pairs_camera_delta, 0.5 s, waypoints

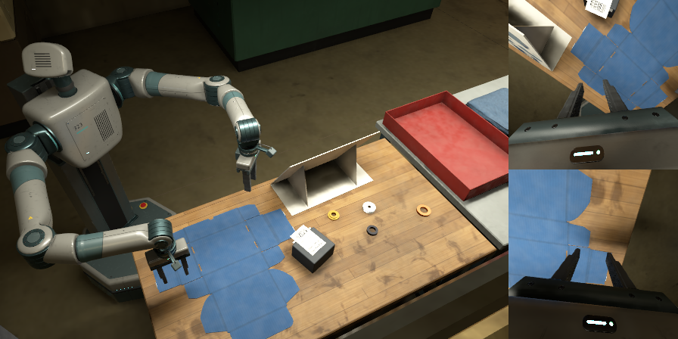R -270 361 1342, 2 67 74, -91 32 -26, 64. L -14 47 1439, 2 67 74, -32 71 -63, 48. Base. Camera 1348, -3 -67 -74

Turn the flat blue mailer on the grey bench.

R: position x=+0 y=+16 z=+18 rotation rx=-0.2 ry=+0.3 rz=-0.3 grip=-42 | L: position x=+31 y=+58 z=+118 rotation rx=-0.7 ry=-19.6 rz=-21.7 grip=-40 | base forward=+0 left=+0 turn_left=+0.0
